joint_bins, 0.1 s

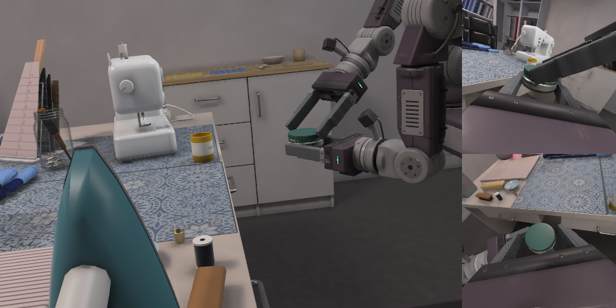R joints -24 13 132 -3 -18 3, 492 10 110, 71 33 -62, 42 -91 -1, 92. L joints 6 55 126 122 90 0, 500 7 73, 60 -80 0, -80 -60 1, 72. Torso joints 473. Camera 710 959 333, -5 -96 -26, -99 8 -10

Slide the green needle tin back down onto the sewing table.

128 130 130 128 121 128 214 128 128 128 128 128 128 144 128
